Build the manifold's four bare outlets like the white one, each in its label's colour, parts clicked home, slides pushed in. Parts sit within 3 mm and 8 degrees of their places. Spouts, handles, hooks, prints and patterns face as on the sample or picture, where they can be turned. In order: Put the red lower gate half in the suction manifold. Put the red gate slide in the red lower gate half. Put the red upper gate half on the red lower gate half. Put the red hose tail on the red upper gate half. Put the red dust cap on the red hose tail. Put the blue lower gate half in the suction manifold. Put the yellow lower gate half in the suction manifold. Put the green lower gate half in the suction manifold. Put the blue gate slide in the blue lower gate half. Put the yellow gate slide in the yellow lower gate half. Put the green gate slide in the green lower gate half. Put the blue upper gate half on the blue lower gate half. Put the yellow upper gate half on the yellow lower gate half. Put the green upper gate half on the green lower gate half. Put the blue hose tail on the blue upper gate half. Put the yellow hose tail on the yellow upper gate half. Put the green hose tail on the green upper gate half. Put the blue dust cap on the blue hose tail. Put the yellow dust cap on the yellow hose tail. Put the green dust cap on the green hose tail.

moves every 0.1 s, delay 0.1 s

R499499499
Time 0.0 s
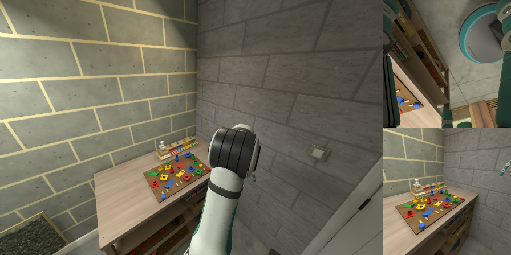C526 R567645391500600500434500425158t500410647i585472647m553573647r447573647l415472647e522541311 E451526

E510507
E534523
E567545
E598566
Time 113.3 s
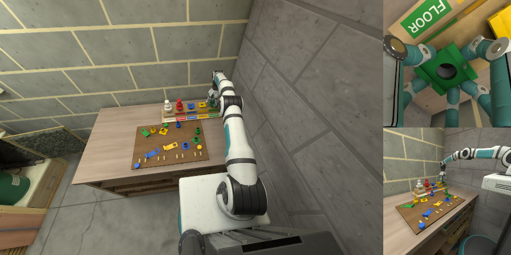C554 R544688454500600498486502599047t500466645i535491645m509528643r491528643l468492645e542601356 E493554

hold
Rt500521492i473508488m489478488r511478488l527507487
Rt500499500i499500500m500499500r500499500l501500500
Ri500500501m501500500r499500500l500500501
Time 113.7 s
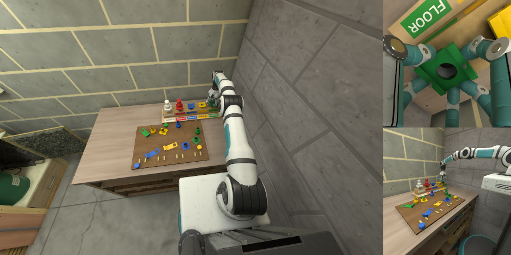C554 R544688454500600498485502599048t500465646i535490645m509529644r491529644l467491645e542600356 E493554

Ri500500499m501500500r499500500l500500499
Rt500500499i500501499l501501499
Rm500500499r500500499l501501499
Rt500496500i503499500m504503500r497503500l497499500
Rt500491501i508497501m511509501r489509501l491496500
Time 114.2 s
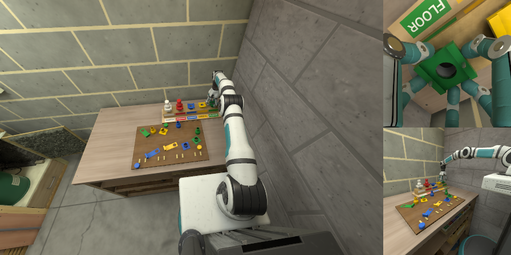C554 R544688455500600499485501599053t500462645i537490645m510531644r489531644l465491645e542600356 E493554

Rt500490501i509496501m515507502r486507502l490495501
Rt500495501i505497501m512504502r488504502l494496501
Ri501499500
Rm503500501r497500501
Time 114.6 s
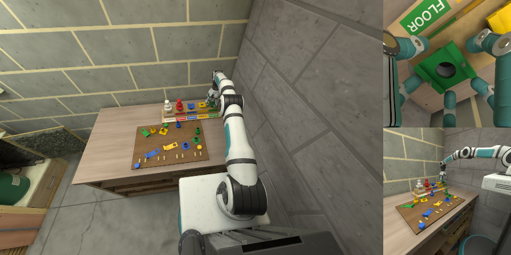C554 R544688455500600499485501599075t500453646i545486646m524537646r476537646l456486646e542600356 E493554

R501499498i499500500r498500500
hold
R501495499m501500500r499500500
R501488499
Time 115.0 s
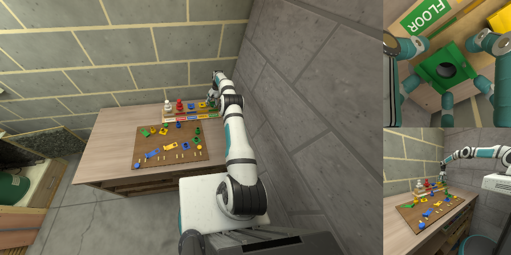C554 R544688454500600499485501599076t500454647i544486646m526537646r473537646l456486646e542599356 E493554

R500484499
R500485498
R500490498
R501495498
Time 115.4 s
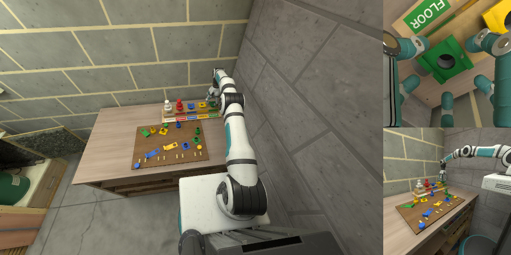C554 R544682455500600499485501599076t500454647i544486646m527537646r473537647l456486646e542596356 E493554

hold
hold
hold
R497494495t500503500i497500500m498497500r502497500l503501500
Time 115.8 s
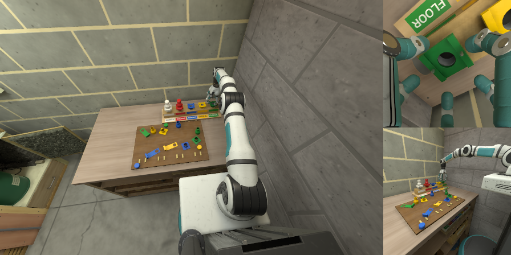C554 R544682455500600499485501599076t500454647i544486646m527537646r473537647l456486646e542596356 E493554

R491489490500502500500t500507500i494502500m496494500r504494500l506502500
R480487481500504500500t500510500i491503500m494492500r506492500l509503500
R470490472500505500500t500511500i490503500m494491500r506491500l511504500
R463492466500507500500t500511500i489503500m493491500r507491500l511504500
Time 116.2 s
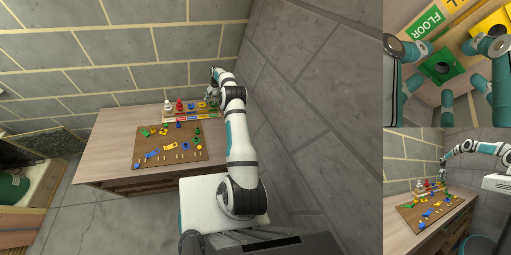C554 R536678447500600499491501600057t500464647i536488646m522530647r478530647l464488647e538581351 E493554

R461496463500508500500t500505500i490503500m496495500r503496500l509503500
R460499462500507500500t500505500i496501500m497496500r503496500l505501500
R460500462500507501500t500501500m499499500r501499500l501500500
R461501463500508501500t500508497i492503496m494491496r506491496l509503496
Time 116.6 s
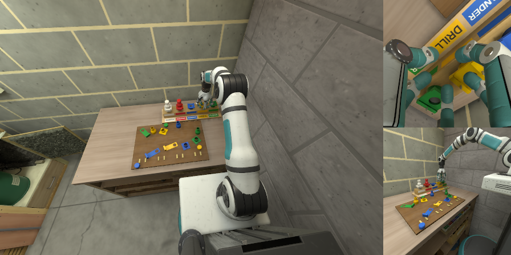C554 R518677431500600500502500600043t500471647i528491646m517524647r482525647l472491647e530565342 E493554

R461502463499508500500t500501500i499500500m500499500r501499500l501501500
R461502463499507500500t500503499i496501499m498496499r503496499l504502499
R461503463500507500500t500508497i489504495m493490495r507490495l512504495
R461503463500508501500t500499501i502500501m501501501r499501501l499499501
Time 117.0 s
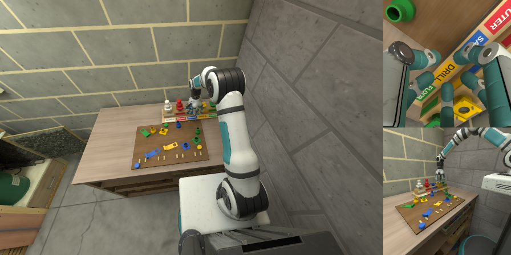C554 R500678415500600500514500599031t500476645i522492644m514519644r487519645l478493645e522557335 E493554

R461504463500508501500i504499502l495498502
R461504463500507500500i507498504
R461505463500507500500
R461505463500507501500
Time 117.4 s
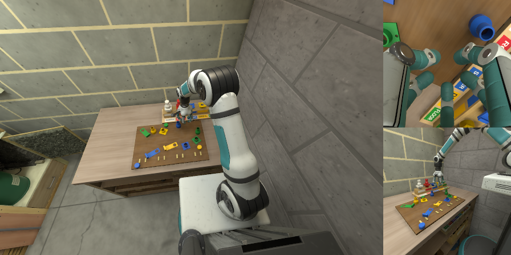C554 R482681399500600500525500597038t500473647i526492646m516522646r484522646l474492646e514552328 E493554

R461505463499507501500
R461505464499508500500
R461506463500508500500
R461507463500507501500
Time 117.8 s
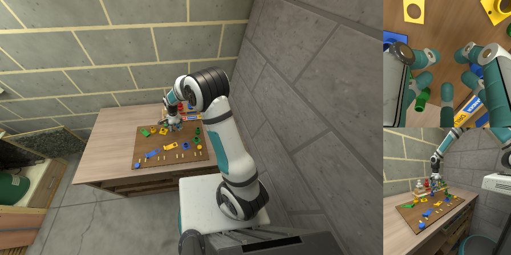C554 R464684383501600500537500593038t500473647i526492647m516522646r484522646l474491646e506551321 E493554

R462507463500507501500
R462507464500507500500
R462507464500507500500
R461508463500508501500
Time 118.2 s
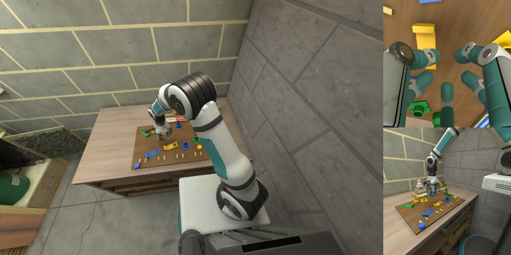C554 R447687367501600500547500588038t500473647i526492647m516522646r484522646l474491646e496552315 E493554

R461508463500508501500
R462509464500507501500
R463510465500507501500
R466510468500506501500
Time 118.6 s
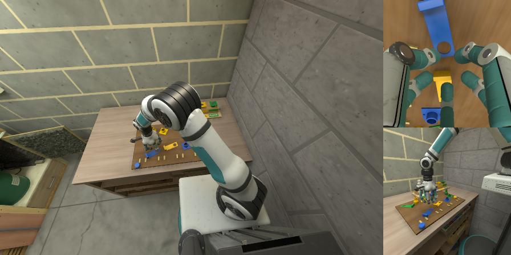C554 R429692351500600500557500582038t500473647i526492647m516522646r484522646l474491646e487556309 E493554

R472510473500505500500
R481509481500504500500
R489507489500502501500
R497504495
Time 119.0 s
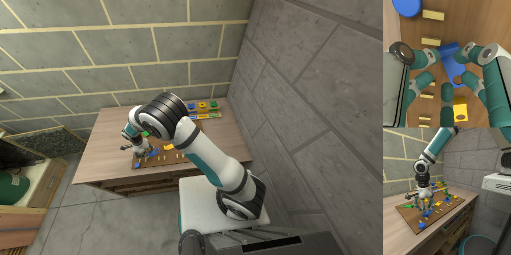C554 R420696343501600501562499579038t500473647i526492647m516522646r484522646l474491646e481560306 E493554

R500500498
hold
hold
R501510499
R501521500
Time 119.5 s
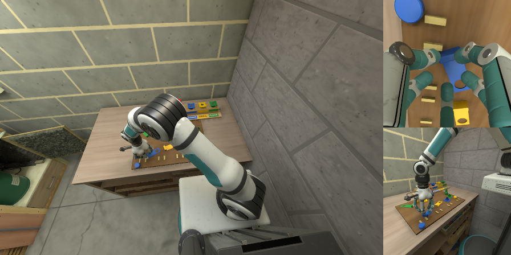C554 R419697343500600500562500579038t500473647i526492647m516522646r484522646l474491646e480561306 E493554

R501524500
R501519500500501500500
R502511499
hold
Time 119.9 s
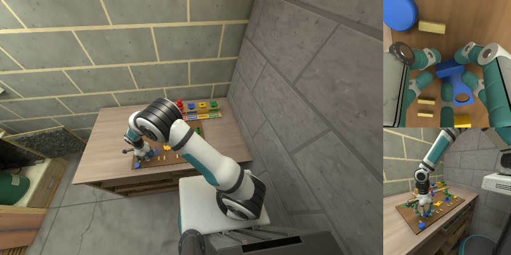C554 R420707343501600500562500578038t500473647i526492647m516522646r484522646l474491646e477567308 E493554

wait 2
Rt500502500i498500500m499499500r501499500l501500500
Rt500505500i495501500m497497500r503496500l504501500
Rt500505500
Rt500506500i495502500m497496500r503496500l504502500
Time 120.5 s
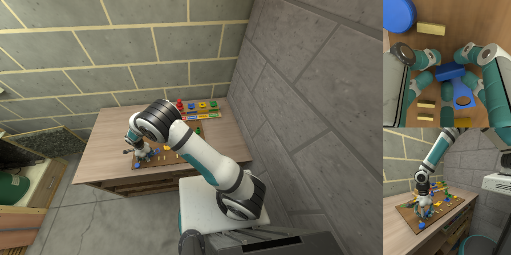C554 R420707343500600500562500578034t500475647i524492647m515520646r485520647l476492646e477567308 E493554

Rt500506500i495502500m497496500r503496500l504502500
Rt500504500i495502500m497496500r503496500l504502500
Rt500501499i499501500m500499500r503496500l505501500
Ri500500499m501500500r503496500l500500499
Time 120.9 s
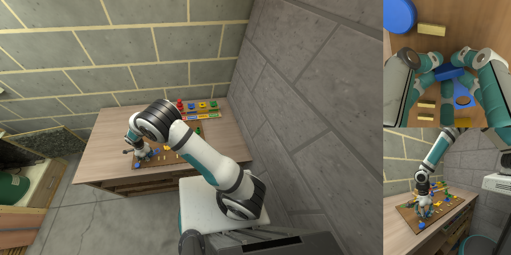C554 R419707343500600500562500578026t500478648i520493648m512518647r489516647l479493647e477567308 E493554

Rm501500499r503496500l500500499
Rr503495499
Rr503495499
Rr503495500
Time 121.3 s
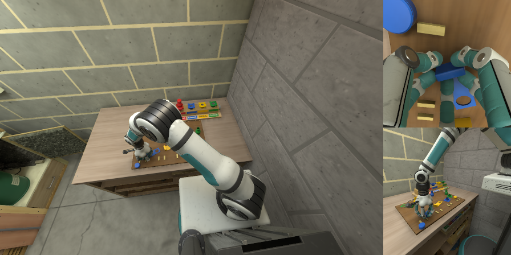C554 R420707343500600500562500578023t500477647i521493647m513518647r492511647l479493646e477567308 E493554

Rr503496500
Rt500503498i496502498m499498499r502498498l503501499
Rt500508496i491504495m495493496r505494494l508503496
Rt500513494i485506492m491488493r508489490l514505493
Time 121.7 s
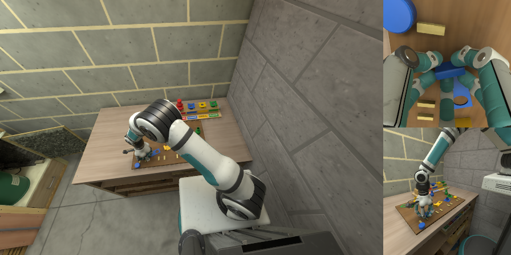C554 R420707343500600500562500578021t500477647i520493647m513518646r493509647l480493646e477567308 E493554

Rt500515492i483506490m491486491r510486488l516505491
Rt500515493i484507491m495489494r509486490
Rm498492496r507486490
Rt500514493i490510493m495490494r506486491l511502494
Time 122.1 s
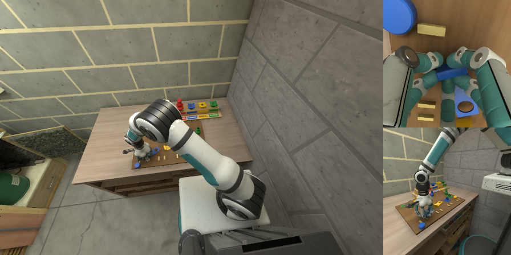C554 R420707343500600500562500578015t500478647i515490645m508513643r496509645l484495644e477567308 E493554

Ri490511493r505486491
Ri490512493
Rr505485491
Ri491512493m496490494r504485491
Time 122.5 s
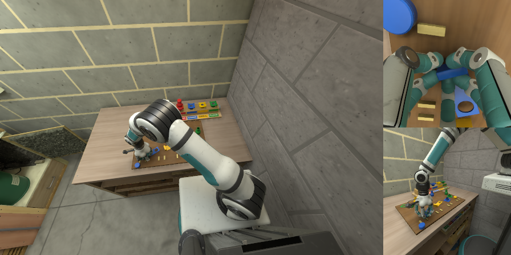C554 R420707343500600500562500578015t500478647i515491645m507513643r496508645l484495644e477567308 E493554

Ri491513493l511502494
Rr503485491
Rl511501494
Ri491514493
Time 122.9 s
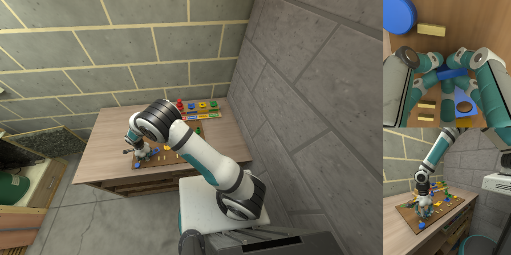C554 R420707343500600500563500578015t500478647i515491645m507513643r495508645l483494644e477567308 E493554

Rt500515492m497489493r503485491
Ri492514494m497488493l511502494
Rm498488493
Rr503484491
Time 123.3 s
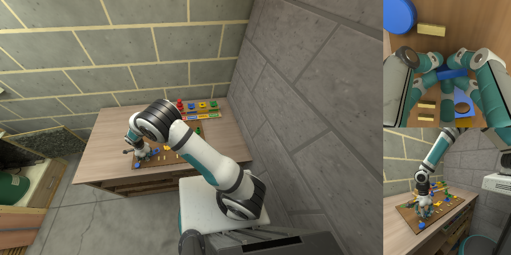C554 R420707343500600500563500578015t500478647i516492645m506514643r495508645l483494644e477567308 E493554

Rm498487493r502484491
Ri492514493
Ri493515493
Rl511503495
Rm499486493
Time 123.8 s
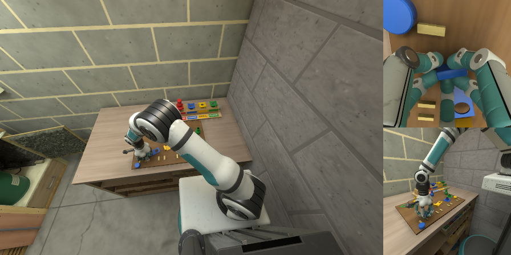C554 R420707343500600500563500578015t500478647i516492645m506514643r494508645l483494645e477567308 E493554

hold
Ri493514494r502484491l511503494
hold
R502499499500499500500m499485492
hold
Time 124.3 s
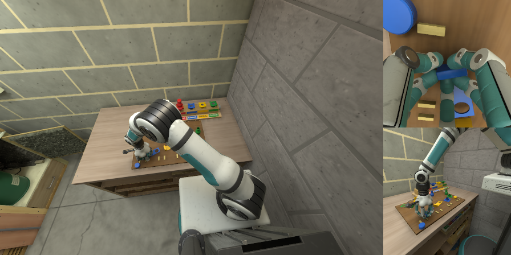C554 R420707343500600500563500578015t500478647i516492645m506514643r494508645l483494645e477567308 E493554

hold
Rr501484492
Rm499484492
hold
Rl510503495
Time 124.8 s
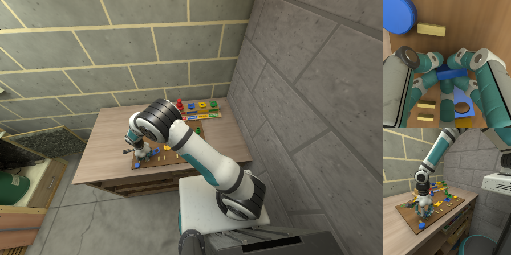C554 R420707343500600500562500578015t500478647i516492645m506514643r494508645l483494645e477567308 E493554

Rt500516491r501483491
Rm500483491
hold
R502498500
R502492500
R503484501
R508473507500497500500t500510495i486507492m496490495r510487490l513505492
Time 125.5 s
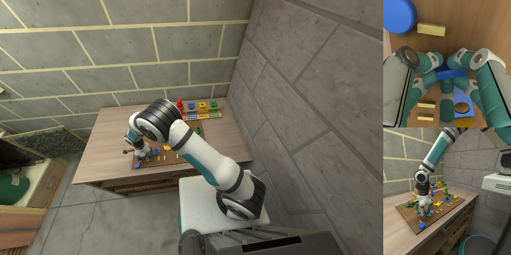C554 R420705343500600500562500578010t500485644i516493645m506513643r494507645l484493645e478565308 E493554

R514467515500494500500l513506492
R521465524500491500500m496490494
R526467530500490500500i487508492m496489494
R528470533500489500500r508487490
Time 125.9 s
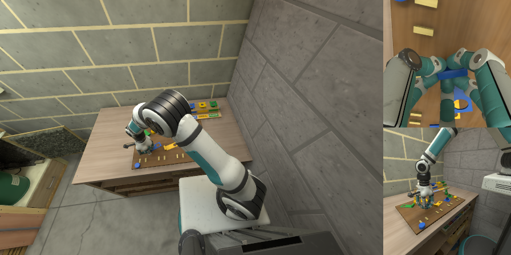C554 R427692351500600500554500584010t500485644i515492645m506513643r495508645l484494644e487556310 E493554

R529472533500489499500
R530473534500489499500
R530474535500489500500
R530476535500489500500t500506497i488509492r508486490
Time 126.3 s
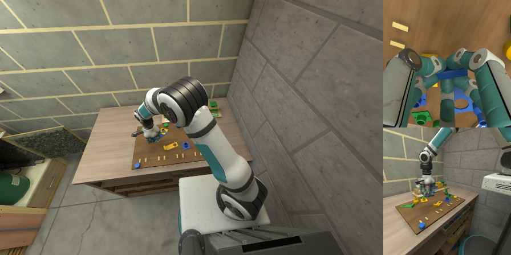C554 R439680366500600500538500592010t500485644i515492645m506513643r495508645l484494644e497550313 E493554

R531477535501488500500
R531478536501488500500
R531479536500489499500
R531480536500489499500i488510492m495490493
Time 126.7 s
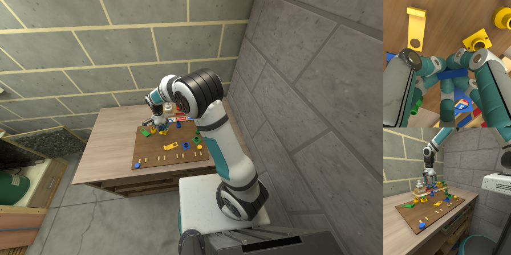C554 R452670383500600500521500598010t500485644i515492645m506513643r495508645l484494644e505548317 E493554

R532482537500488500500
R533483537500488500500
R533485537501488500500
R533487538501488500500i489511492r507485490l512505493
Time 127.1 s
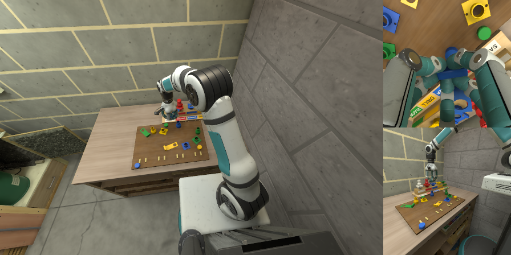C554 R466663399500600499503501600010t500485644i515492645m506513643r495508645l484494645e511550323 E493554

R533489538500488500500
R533492539500488500500
R534496539501488499500
R534501539501487499500
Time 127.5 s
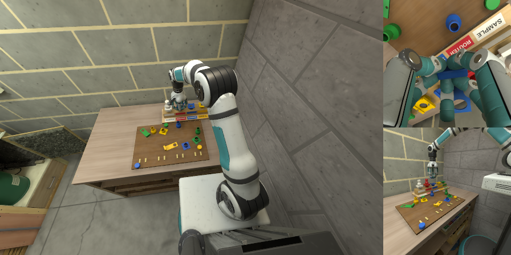C554 R481659417500600499485501599010t500485644i515492645m505513643r494508645l484494645e516556332 E493554

R533507538500488500500
R531517535500489500500
R527526530501490500500
R519533520501492500500
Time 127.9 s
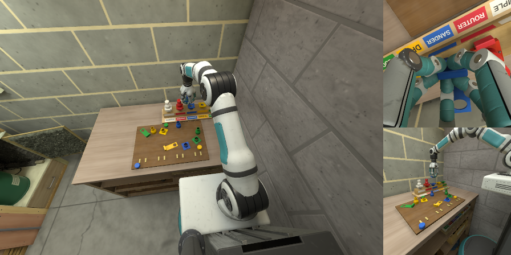C554 R494664433500600499467501594010t500485644i515492645m505513643r494508645l484494645e521568342 E493554

R511534511501494500500
R506527505
R503517502501499500500
R501508499i489512492m496489493r507484489l512506493
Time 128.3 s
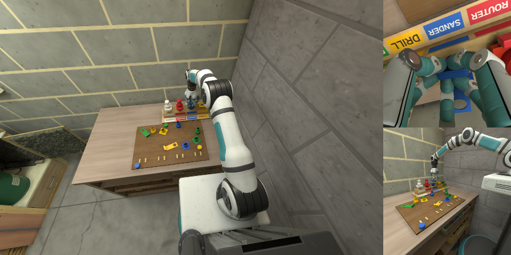C554 R499678438500600500460501592010t500485644i515492645m505513643r494508645l484494645e521576347 E493554

hold
hold
hold
R502500500498496500500
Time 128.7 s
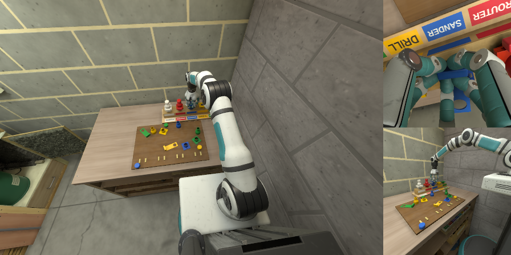C554 R499679438500600500460500592010t500485644i515493645m505513643r494508645l484494645e521576347 E493554

R503502501495492500500
R503503501495491500500
R502503500497492499500
R502504499
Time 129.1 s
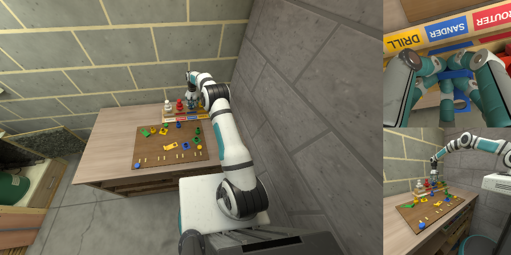C554 R499681439502600494449506586010t500485644i515493645m505513643r494508645l484494645e521582349 E493554

R501506499500499500500
R501506499
R501505499
hold
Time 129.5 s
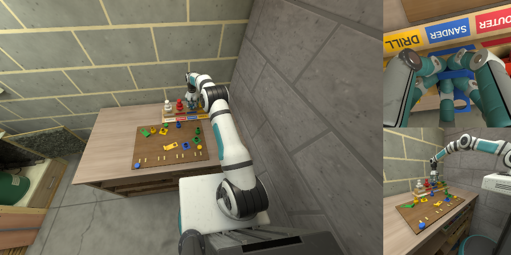C554 R499684439502600493448506585010t500485644i515493645m505513643r494508645l484494645e521584350 E493554

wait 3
Rt500504498i492509495m497491495r506487492l509505495
Rt500501499i497503498m499497498r502495497l503502498
Rt500499500i501500500m500501500r500501500l499500500
hold
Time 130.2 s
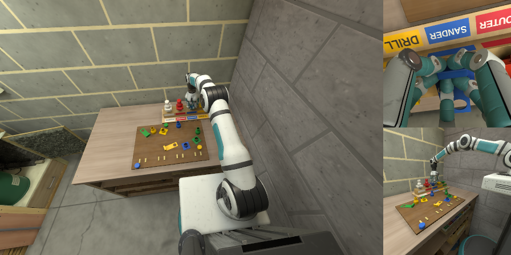C554 R499684439502600494448506585011t500484644i516492645m506514643r494508645l483494645e521584350 E493554

Rt500499500m501500500r499500500
Rt500499500i501500500m501500500r499500500l499500500
Rt500497500i503500500m502502500r498502500l497499500
Rt500493501i508499501m506506501r495508500l493498501
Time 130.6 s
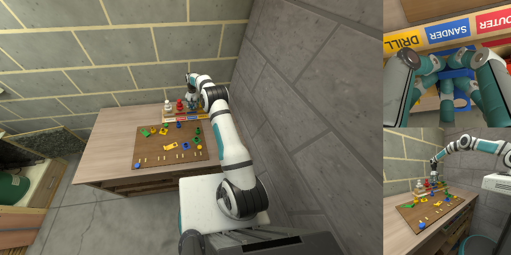C554 R499684439502600494448506585015t500483644i517491645m506516644r493509646l482493645e521584350 E493554

Rt500492502i510500501m509507502r492511500
Ri506500501r493510501
Rt500497501m505502502r495507501
hold
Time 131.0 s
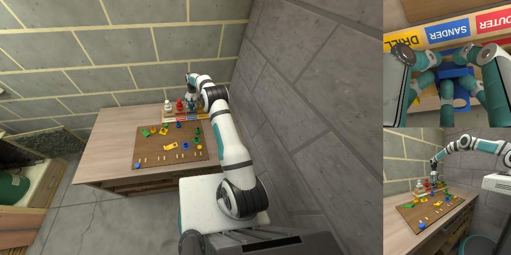C554 R499684439502600494448506585035t500475646i525491646m514522645r486519646l476491646e521584350 E493554

Rt500499500l499500500
hold
Rt500499500
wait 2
R502492499
R500484497
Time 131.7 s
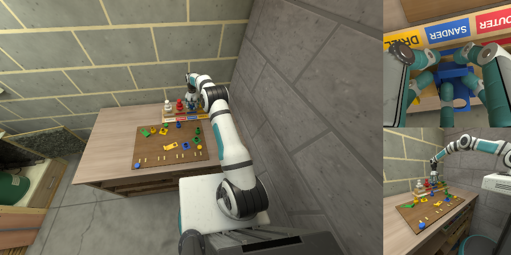C554 R499684439502600493448506585038t500473646i525491646m516522646r484522647l475491646e521584350 E493554

R494477488500503500500
R487476477500506500500
R480484466501508500500
R476495458501510500500
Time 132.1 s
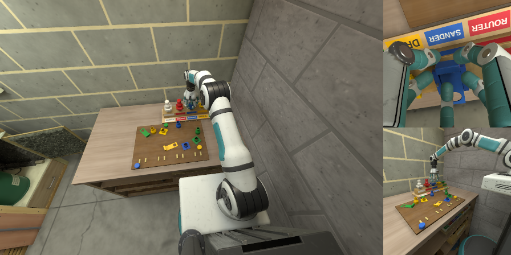C554 R495675432501600494453506588038t500473646i525491646m516522646r484522647l475491646e519571343 E493554

R474501455500512500500
R474504456500512500500
R474506456501511500500
R474508456501511500500
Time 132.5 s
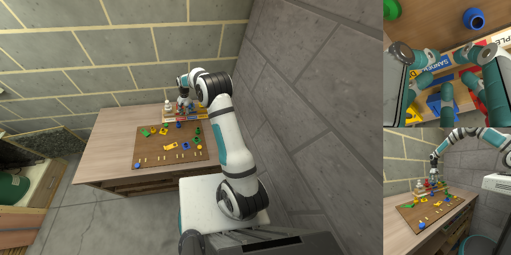C554 R483676413501600495469505595038t500473646i525491646m516522646r484522647l475491646e514559334 E493554

R474509456501511500500
R474510456501511500500
R474511456500511500500
R474512457500511500500
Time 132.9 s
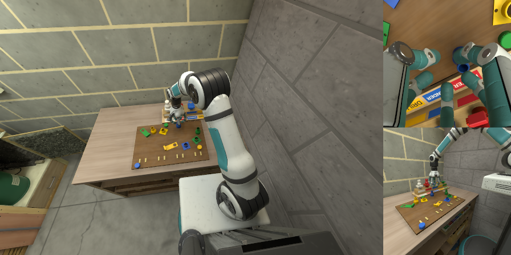C554 R471681394501600497486503599038t500473646i525491646m516522646r484522647l475491646e508553326 E493554

R474512457501511500500
R475513457501511500500
R475515457501511501500
R476516459501510501500
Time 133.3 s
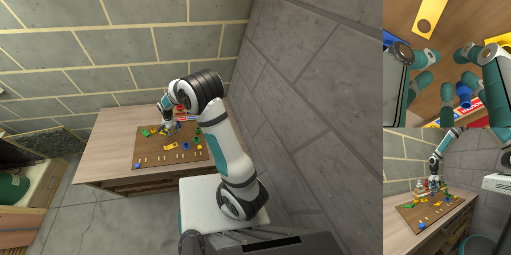C554 R459687375501600499503501600038t500473646i525491646m516522646r484522647l475491646e501551319 E493554

R479516464501509501500
R483515470501508500500
R489513480500505500500
R494510489500503501500
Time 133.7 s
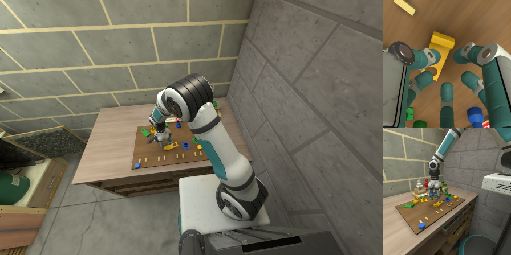C554 R450695361501600500516500599038t500473646i525491646m516522646r484522647l475491646e495553315 E493554

R499505495
hold
hold
hold
